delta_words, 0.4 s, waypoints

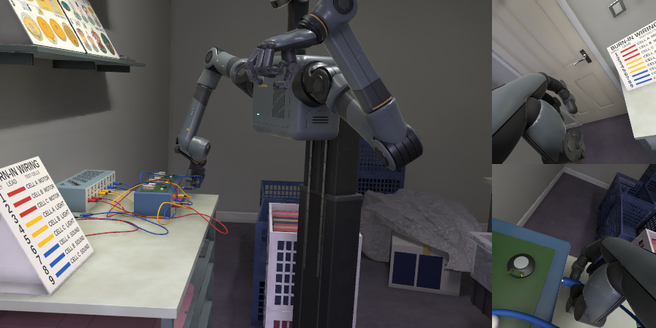R -225 457 2119, -29 95 -9, 18 15 97, 0, tips 17 39 106, 25 58 108, 6 44 67, -13 41 59. L 45 9 1080, -19 98 -7, 92 20 35, 10, tips 18 -28 107, 26 -65 109, 6 -44 75, -13 -40 67. Base. Camera 1307, 1 16 99, 100 -4 0

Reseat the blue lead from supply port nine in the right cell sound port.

R left 6 up 3 near 4 tipaway 0t504518489i499481488m500501497r500501498 L right 0 open 1t500500499i500499500m500500500r500499500 B500500499
